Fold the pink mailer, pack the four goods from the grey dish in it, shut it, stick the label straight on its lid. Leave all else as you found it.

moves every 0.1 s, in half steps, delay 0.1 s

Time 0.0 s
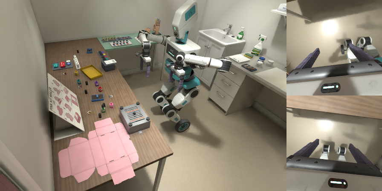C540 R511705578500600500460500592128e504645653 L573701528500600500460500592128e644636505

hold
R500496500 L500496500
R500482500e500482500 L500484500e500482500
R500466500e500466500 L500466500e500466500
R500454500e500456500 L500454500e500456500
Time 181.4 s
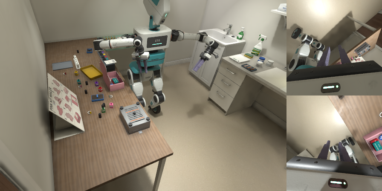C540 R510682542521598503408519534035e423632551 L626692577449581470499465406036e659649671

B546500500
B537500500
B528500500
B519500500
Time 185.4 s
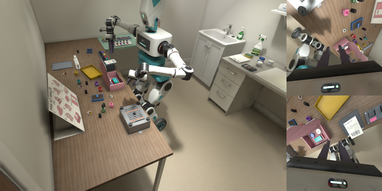C540 R431682628505598479522519595035e430632716 L481692517464581547407465489036e578649496

R499500498500498500500 L502500499
hold
R502500499
hold
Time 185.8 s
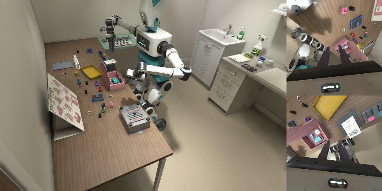C540 R431682629505598479523519595035e430632717 L479692518465581547407465491036e577649496

hold
hold
R488506496497508493500 L479506502509494496500
R476512493491514484500 L458510504520490492500
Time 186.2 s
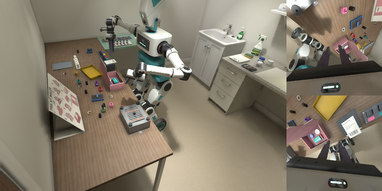C540 R431682629506597478524520595035e430632717 L479692518464580548407465490036e577649496

R468518491489518477500 L444514505528488489500
R466520490488522475500 L440516507529484486500
R464520491488522475500 L440516507529482486500
R464518491487522477500 L439516505530484488500
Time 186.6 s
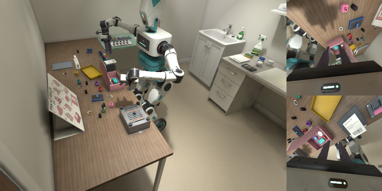C540 R424686627519593469541521589035e431636719 L467695519466572560406478474036e565654494

R466518490487522477500 L438514505530484488500
R466518490486522475500 L440514507528484489500
R465518488488522475500 L446514504526484490500
R466518490488524475500 L454512503522486491500
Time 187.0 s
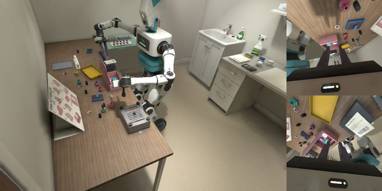C540 R416690625530585456559520578035e432640720 L453699520464561571409494459036e551660495

R466518490486524475500 L473506502511492496500
R466518490487522477500
R466518490489522477500
R465518488488522475500
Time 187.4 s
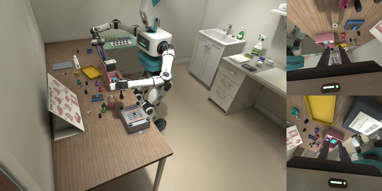C540 R409694622536574443575514565035e431643720 L449700520463556574411500455036e544662496

R463520489486522475500
R464518491487522477500
R468516491490520480500
R475514491491516484500
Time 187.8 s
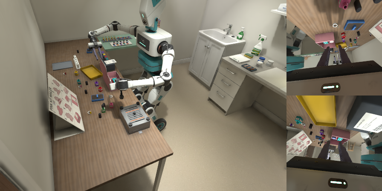C540 R401698620538560430586504551035e430647718 L449700520462556574411500455036e545662496

R485508495494510491500
R496502500499504496500
hold
hold
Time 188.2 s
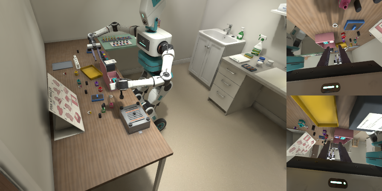C540 R398700619538556426589500545035e429649717 L449700520462556574411500455036e545662496

hold
hold
R507500480e492492490
R515500455
R524500435
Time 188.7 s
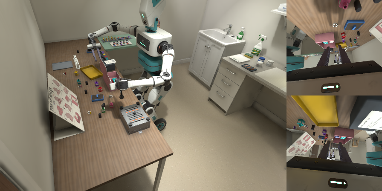C540 R399700616538556426589500545035e429648716 L449699520462556574411500455036e545662496

R532500425
R537500421
R540500422 L496500501500500500494
R538500422 L480500504
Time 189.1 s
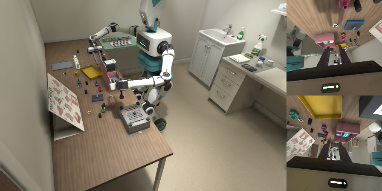C540 R408700598538556426589500545035e424649708 L448700520462556574411500455036e545662496

R535500426e479494459 L461500509
R530500441e484494465 L437500525e443498514
R521498460500500500482 L425500538
R512498482 L445498550
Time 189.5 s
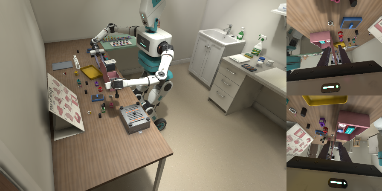C540 R414699585538556426589500545035e421648702 L438699524463556574411500455030e537663498

R507502497500500500464 L473502552500498500500
R505500502 L491500532
R503500503
hold
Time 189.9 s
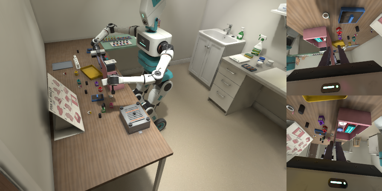C540 R416700584538556426589500545003e421648701 L432699532462556574411500455030e531663500

hold
R501504502
R500508500
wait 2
L520502512500500500513
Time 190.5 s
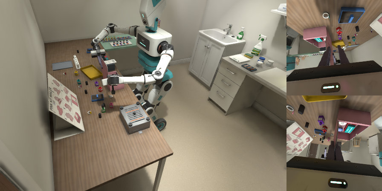C540 R416700584538556426589500545002e421648701 L432699532462556574411500454030e531663500

L537500524500502500518
L534500542
R498508501 L520500561
L502500570
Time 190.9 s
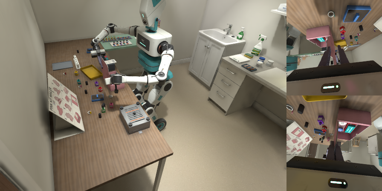C540 R416700584539556427588500547002e421648701 L438700537462556574411499455035e538663498

L484500562500500500485
L473500552
L470500538502500499469
L475500525
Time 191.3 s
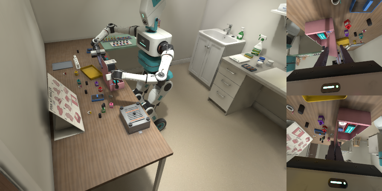C540 R416700584538556426589500545002e421648701 L436700550463556574411500455040e536665499

L484500515500500500490
L488500507500500500483
R500508500500500500515 L491500506
R499506498
